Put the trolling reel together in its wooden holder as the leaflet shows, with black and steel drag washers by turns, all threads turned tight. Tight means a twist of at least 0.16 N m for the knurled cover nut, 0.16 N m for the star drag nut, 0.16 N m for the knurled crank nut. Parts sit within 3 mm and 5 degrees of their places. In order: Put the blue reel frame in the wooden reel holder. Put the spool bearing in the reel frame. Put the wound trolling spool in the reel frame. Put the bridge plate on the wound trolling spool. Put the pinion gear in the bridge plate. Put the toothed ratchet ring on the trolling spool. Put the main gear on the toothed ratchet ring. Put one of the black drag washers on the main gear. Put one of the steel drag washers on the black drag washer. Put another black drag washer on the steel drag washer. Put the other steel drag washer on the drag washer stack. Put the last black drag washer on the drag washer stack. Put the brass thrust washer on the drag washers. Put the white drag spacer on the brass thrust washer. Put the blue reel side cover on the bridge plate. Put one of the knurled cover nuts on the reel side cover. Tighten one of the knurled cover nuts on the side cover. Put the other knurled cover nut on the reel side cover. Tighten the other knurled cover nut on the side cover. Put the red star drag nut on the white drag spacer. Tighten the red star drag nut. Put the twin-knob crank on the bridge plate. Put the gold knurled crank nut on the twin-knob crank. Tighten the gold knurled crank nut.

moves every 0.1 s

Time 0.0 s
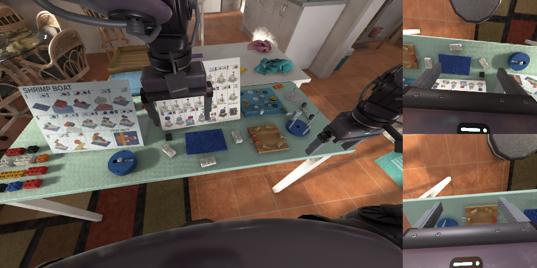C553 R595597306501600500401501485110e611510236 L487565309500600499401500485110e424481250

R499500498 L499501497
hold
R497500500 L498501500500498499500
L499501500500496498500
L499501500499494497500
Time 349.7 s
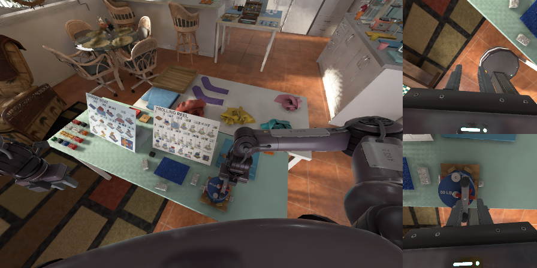C553 R533661305500600501598500480028e602570299 L377636291500600500598500520031e370551220

R543501516500471500500
R545516522500468500500e522488481
R540528527500466500500
R531537530500465500500
R523542531500465499500
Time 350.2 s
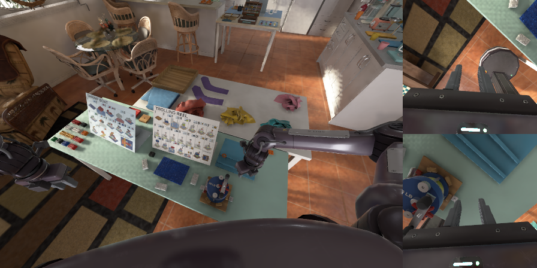C553 R553675320500600500592500540033e611565291 L377635291500600500598500520031e369551220

R517544531501466500500
R514542528501468500500
R512533521501474500500
R509523514501481500500
R505511507501490500500
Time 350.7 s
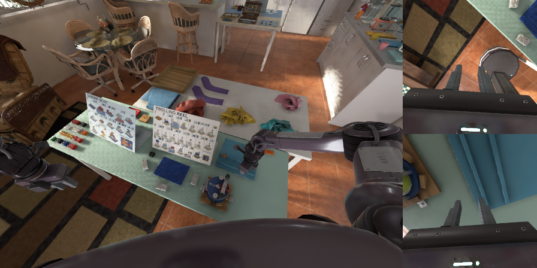C553 R560693332500600500563500578033e603572297 L377636291500600500598500520031e369551219

hold
hold
hold
R501500499
B503500500
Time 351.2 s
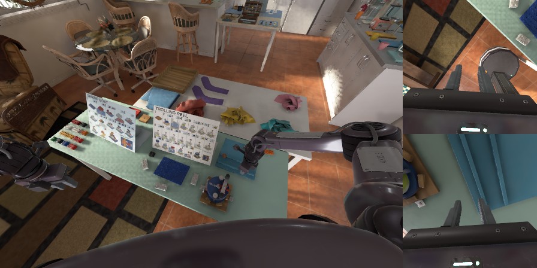C553 R560693332500600501562499578033e603572297 L377636291500600500598500520031e369551220

B510499500
B520498500
B530497500
B538497499
B542496499
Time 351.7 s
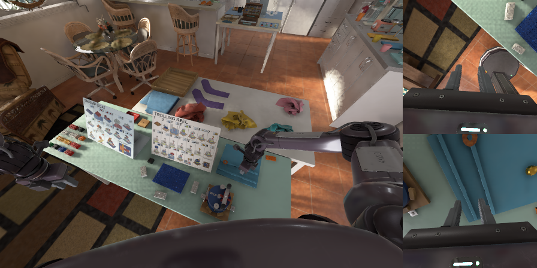C553 R560693333500600501562499578033e602572296 L377636292500600500598500519031e369551219

B543496499
B541497500
B535497500
B526498500
B516499500
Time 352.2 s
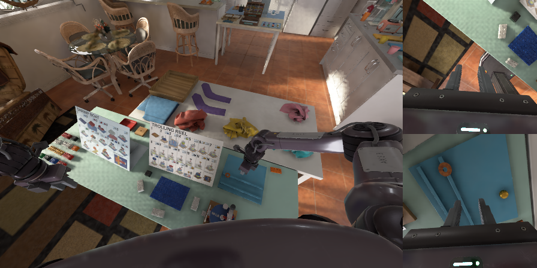C553 R560693331500600500562500578033e603572294 L377636290500600500598500520031e370551216

R501498497
hold
hold
hold
hold
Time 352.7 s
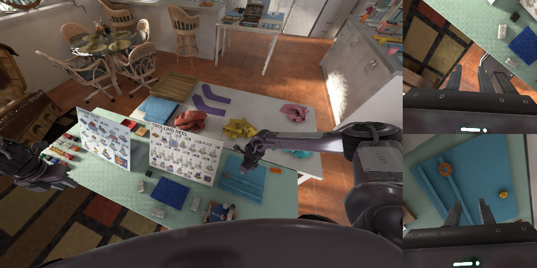C553 R560693332500600501562499578033e603572298 L377635291500600501598500520031e369551220

hold
hold
hold
hold
R509500506500498500500
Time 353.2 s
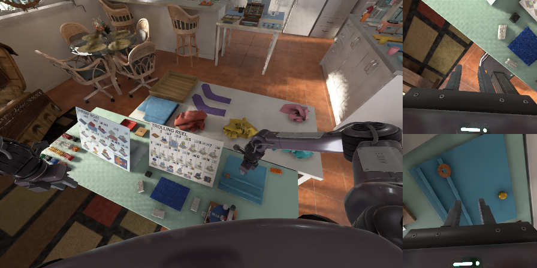C553 R560693332500600501562499579033e603572297 L377636291500600500598500520031e369551219

R518503515500495500500
R528505524500493500500
R533506529500491500500
R528511524500492501500
R519516515500494500500
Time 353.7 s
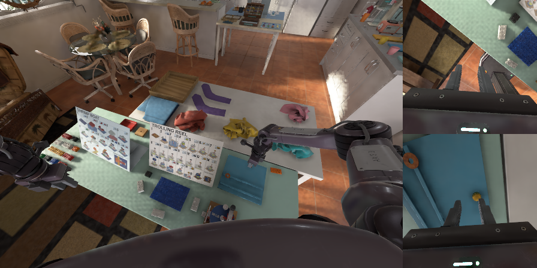C553 R574698345500600500551500586033e600573298 L377636291500600500598500519031e369551219

R509514506500496500500
R502509501
R501505499
hold
hold
hold
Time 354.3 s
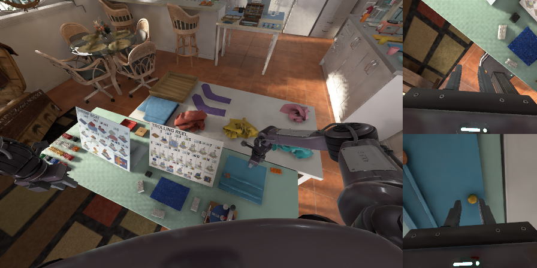C553 R575702346500600500549500587033e597576300 L377636291500600500598500520031e369551219

R504506500
R507513501
R505515501
R502512500
R500510499
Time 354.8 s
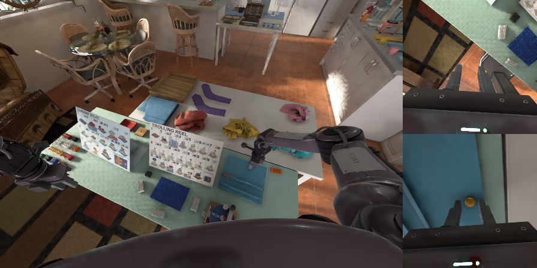C553 R577707347499600500549500587033e593580300 L377636291500600500598500520031e369551219

R500509499
R501506499
hold
hold
R500499499501500500485
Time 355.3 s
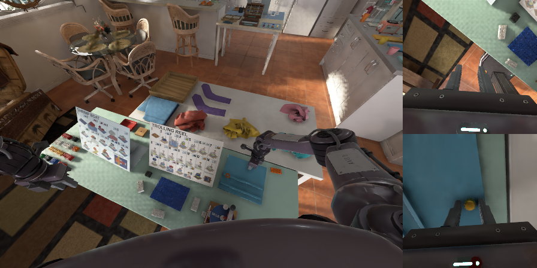C553 R577710347500600500549500587033e591583300 L377636291500600500598500520031e369551219

hold
R501499499
hold
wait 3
R500499499500500500495
hold
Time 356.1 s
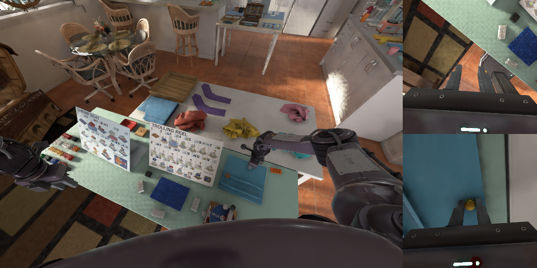C553 R577710347500600501549499587022e591582300 L377636291500600500598500520031e369551219

hold
hold
R501484499
R500469498500498500500
R496462494500491500500 L501499499
R490463487499482500500
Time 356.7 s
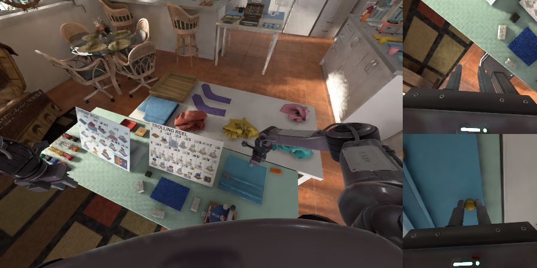C553 R576700346500600501543499590022e598574299 L377636291500600500598500520031e369551219

R480467478499476499500
R470473470499474499500
R465479465500477500500
R463483464500481501500
R465485464499482500500
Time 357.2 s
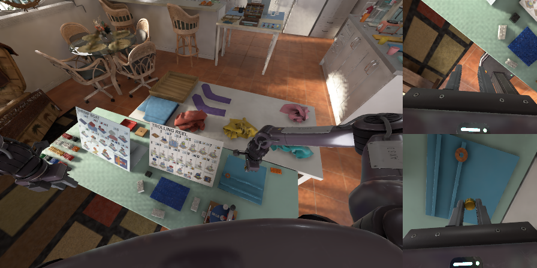C553 R560686330500600501501499600022e605565297 L377636291500600500598500520031e369551220

R469485469499480500500e493493508
R478489478500478500500
R488493488500479500500
R496496494499486500500
hold
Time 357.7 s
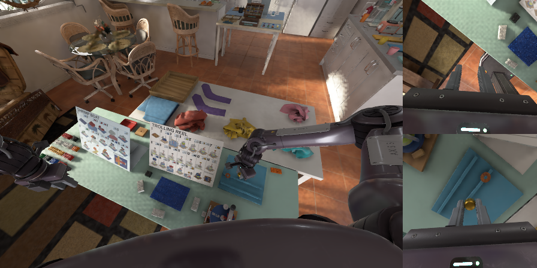C553 R550680320500600500466500594022e603562300 L377635291500600500598500520031e370551220

hold
hold
R500500499
hold
B496501500
B485503500
